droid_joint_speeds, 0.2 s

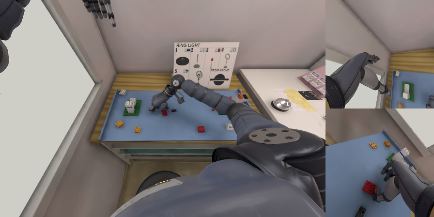R joints 36 44 -42 99 82 -73 -48, 486 -167 878, 1 0 -100, 14 99 0, 27, tips 16 18 106, 16 76 108, 6 44 74, -10 40 66, -22 39 59. L joints 115 -7 -76 41 67 -96 55, 649 -46 1311, 0 0 -100, -98 -18 0, 96, tips 15 12 123, 21 -106 124, 4 -106 125, -13 -107 122, -28 -104 102. Torso joints 726. Head -24 53. Camera 118 -30 1429, 55 -24 -80, -40 -92 0

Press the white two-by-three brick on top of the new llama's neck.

[-0.03, -0.01, -0.01, -0.04, -0.01, 0.04, -0.05, 0.72, 0.000, 0.000, 0.000, 0.000, 0.000, 0.000, 0.000, 0.000, 0.000, 0.000, 0.000, 0.000, 0.000, 0.000, 0.000, 0.00, 0.00, 0.00, 0.00, 0.00, 0.00, 0.00, 0.00, 0.000, 0.000, 0.000, 0.000, 0.000, 0.000, 0.000, 0.000, 0.000, 0.000, 0.000, 0.000, 0.000, 0.000, 0.000, 0.000, 0.00, 0.00]
